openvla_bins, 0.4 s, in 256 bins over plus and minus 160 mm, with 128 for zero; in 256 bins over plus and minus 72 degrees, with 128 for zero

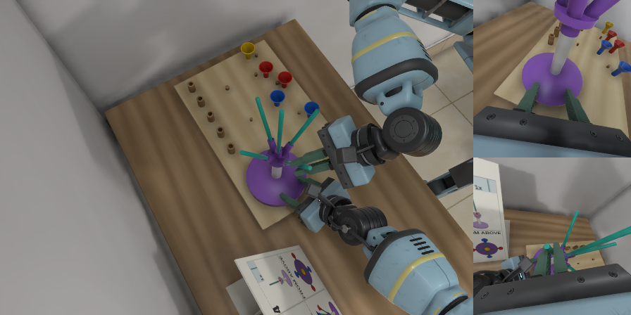R 116 17 768, -73 26 63, -45 -88 -15, 7. L 133 74 964, -51 -27 82, 72 -65 23, 49. Base. Camera 973, -6 -39 -92

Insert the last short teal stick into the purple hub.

123 127 150 128 128 128 0 128 128 128 128 128 128 115 128 128 128
